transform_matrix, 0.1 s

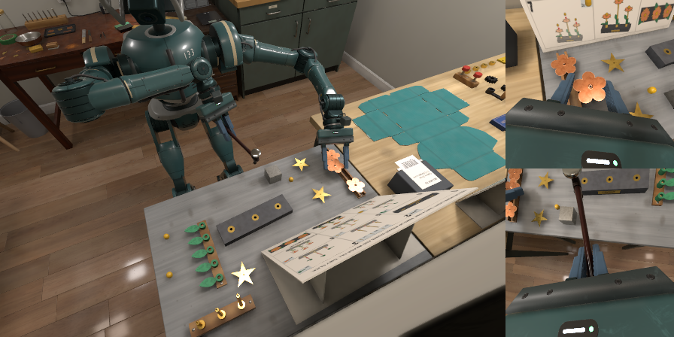R 394 89 147, 51 17 -84, 31 -95 -1, 13. L 582 387 50, 75 -29 -60, -44 -89 -11, 55. Base. Camera 934 -53 694, -56 23 -79, 40 92 -2
right matrix: 0.804 0.307 0.510 0.394 0.256 -0.952 0.170 0.089 0.537 -0.006 -0.843 0.147; gripper: 0.013
left matrix: 0.502 -0.436 0.747 0.582 -0.342 -0.893 -0.291 0.387 0.794 -0.109 -0.597 0.050; gripper: 0.055
base: 0.000 0.000 0.000

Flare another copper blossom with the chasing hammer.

right matrix: 0.801 0.307 0.513 0.394 0.255 -0.952 0.172 0.089 0.541 -0.007 -0.841 0.147; gripper: 0.000
left matrix: 0.513 -0.320 0.797 0.593 -0.270 -0.941 -0.204 0.419 0.815 -0.110 -0.569 0.027; gripper: 0.045
